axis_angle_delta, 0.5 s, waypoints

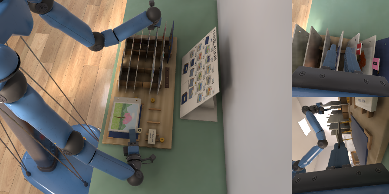R 458 -102 74, -11 99 0, 0 0 -100, 2. L 528 539 166, -6 55 -83, 99 -6 -11, 24. Base. Camera 545 -805 1399, -2 57 -82, 100 4 0

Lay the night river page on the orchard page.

right position: 0.0 0.0 -1.2; rotation: 0.95 0.32 -0.01 0.1; gripper: 0.0
left position: -0.2 0.0 -2.0; rotation: -0.10 -0.89 -0.45 0.1; gripper: 0.0
base: 0.0 0.0 0.0
